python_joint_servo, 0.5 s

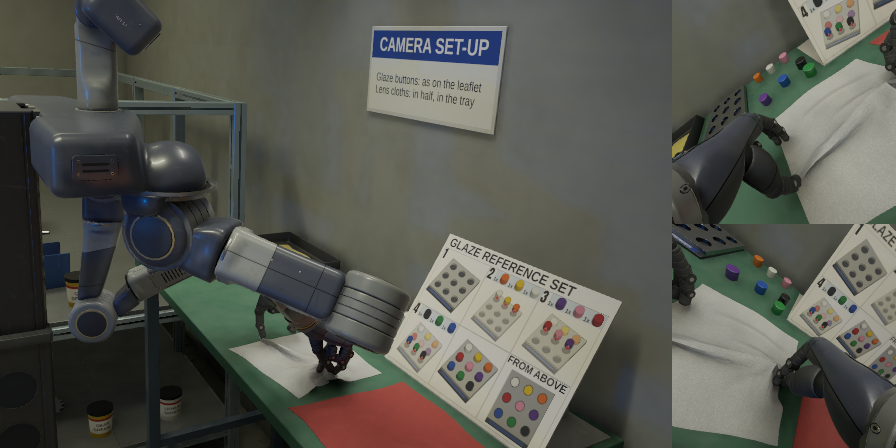R joints 44 73 -117 118 22 -70 96, 418 -99 29, 1 8 -100, 100 0 1, 0, tips 12 60 118, 22 42 123, 6 67 123, -10 43 56, -22 42 51. L joints -17 -2 -2 119 -9 -79 20, 416 103 29, 2 -8 -100, -100 0 -2, 55, tips 15 -11 124, 23 -80 125, 6 -81 125, -10 -40 66, -21 -39 59. Torso joints 608. Base. Camera -177 -1061 627, 51 82 -26, 85 -52 6
right.servo_j([0.762, 1.280, -2.050, 2.059, 0.382, -1.216, 1.675])
right.gripper.move(0.000)
right.move_thumb(0.012, 0.060, 0.118)
right.move_index(0.022, 0.042, 0.123)
right.move_middle(0.006, 0.067, 0.123)
right.move_ring(-0.010, 0.043, 0.056)
right.move_little(-0.022, 0.042, 0.051)
left.servo_j([-0.303, -0.028, -0.032, 2.070, -0.149, -1.387, 0.342])
left.gripper.move(0.055)
left.move_thumb(0.015, -0.011, 0.124)
left.move_index(0.023, -0.080, 0.125)
left.move_middle(0.006, -0.081, 0.125)
left.move_ring(-0.010, -0.040, 0.066)
left.move_little(-0.021, -0.039, 0.059)
torso.move(0.608)
base.move(0.000, 0.000, 0.000)

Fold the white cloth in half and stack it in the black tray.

right.servo_j([0.760, 1.306, -2.009, 2.090, 0.423, -1.251, 1.658])
right.move_thumb(0.020, 0.085, 0.101)
right.move_index(0.016, 0.027, 0.114)
right.move_middle(0.005, 0.056, 0.118)
right.move_ring(-0.010, 0.042, 0.056)
right.move_little(-0.021, 0.041, 0.052)
left.servo_j([-0.303, 0.001, -0.033, 2.099, -0.152, -1.433, 0.335])
left.gripper.move(0.052)
left.move_thumb(0.015, -0.013, 0.124)
left.move_index(0.024, -0.079, 0.125)
left.move_middle(0.006, -0.080, 0.125)
